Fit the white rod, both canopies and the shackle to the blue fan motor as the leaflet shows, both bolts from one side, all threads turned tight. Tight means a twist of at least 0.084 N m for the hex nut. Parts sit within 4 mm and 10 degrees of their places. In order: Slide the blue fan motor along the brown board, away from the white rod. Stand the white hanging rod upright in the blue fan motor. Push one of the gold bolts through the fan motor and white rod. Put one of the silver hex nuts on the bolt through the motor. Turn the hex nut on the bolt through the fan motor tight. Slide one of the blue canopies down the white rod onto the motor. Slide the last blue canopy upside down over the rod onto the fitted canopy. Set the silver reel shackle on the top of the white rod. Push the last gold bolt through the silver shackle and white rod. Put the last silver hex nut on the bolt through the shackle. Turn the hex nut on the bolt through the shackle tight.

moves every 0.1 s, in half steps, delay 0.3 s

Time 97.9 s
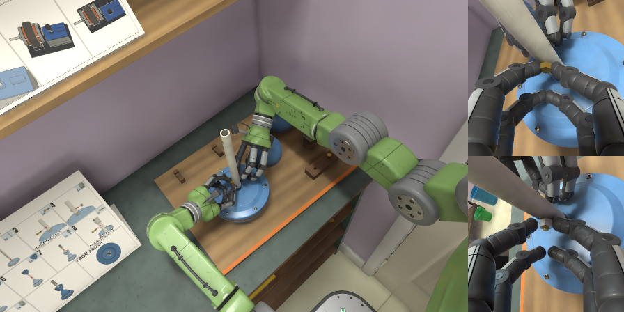C555 R483705373466556424450557565014t518484646i518515646m482509644r482492644e550651361 L468707366550549572553548430006t519510646i518488646m482496645r482505644e492685268

R503498498553500542500t500498501i500503500m500506502r500492502 L505498496454500465500i502542470
R503498498567502552500t500498500m500505501 L503498495444500458500i502542470
R502500496572500555500m500503501r500497501 L505498493440500456500i502542470
R502498499568500554500t500499500m500502501r500498501 L503496495440500456500i502542470
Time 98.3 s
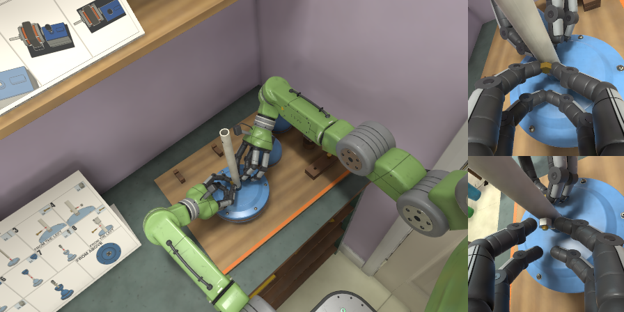C555 R482706374459563434444540572019t518483646i518518646m482514645r482487645e555655355 L468707366555553565558532425006t518511646i518489646m482496645r482505644e489682272

R500500500561500549500t500502500i500498500m500500501r500501501 L502496496445500459500i502542470
R500500500548500538500t500503499i500495499m500496499r500504499 L502498496458500469500i502542470
R502502499531500526500t500501500i500499500m500499500r500502500 L505498496472498481500i502542470
R502502499516500513500t500504500i500496500m500495500r500505500 L505498496485498491500i502542470
